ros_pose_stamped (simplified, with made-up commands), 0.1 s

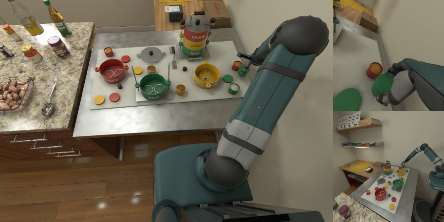R 606 -336 84, 6 7 -100, 77 -64 0, 53, tips 15 12 124, 24 80 125, 6 81 125. Base. Head -4 62. Camera 4 168 764, 46 -3 -88, -7 -100 0
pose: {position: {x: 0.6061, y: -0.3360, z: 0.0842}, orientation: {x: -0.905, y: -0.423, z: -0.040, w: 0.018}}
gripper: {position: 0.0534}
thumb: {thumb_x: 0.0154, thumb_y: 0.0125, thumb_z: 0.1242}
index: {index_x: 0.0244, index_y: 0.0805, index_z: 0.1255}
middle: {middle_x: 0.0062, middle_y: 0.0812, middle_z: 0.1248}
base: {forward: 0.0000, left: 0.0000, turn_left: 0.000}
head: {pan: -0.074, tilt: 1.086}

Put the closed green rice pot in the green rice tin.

pose: {position: {x: 0.6065, y: -0.3315, z: 0.0887}, orientation: {x: -0.904, y: -0.425, z: -0.039, w: 0.018}}
gripper: {position: 0.0384}
thumb: {thumb_x: 0.0162, thumb_y: 0.0244, thumb_z: 0.1231}
index: {index_x: 0.0237, index_y: 0.0744, index_z: 0.1251}
middle: {middle_x: 0.0063, middle_y: 0.0756, middle_z: 0.1238}
base: {forward: 0.0002, left: 0.0000, turn_left: 0.000}
